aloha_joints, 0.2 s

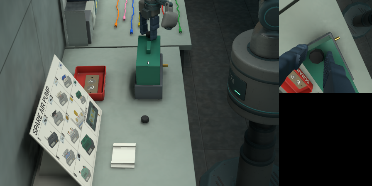R joints 30 24 117 0 39 -55, 438 -233 178, 0 0 -100, -43 90 0, 41. Torso joints 264. Camera 965 1348 1146, -22 -77 -60, -95 30 -2
[0.519, 0.418, 2.045, -0.003, 0.676, -0.966, 0.45, 0.264]

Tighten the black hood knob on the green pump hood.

[0.541, 0.414, 2.054, 0.000, 0.671, -1.527, 0.45, 0.264]
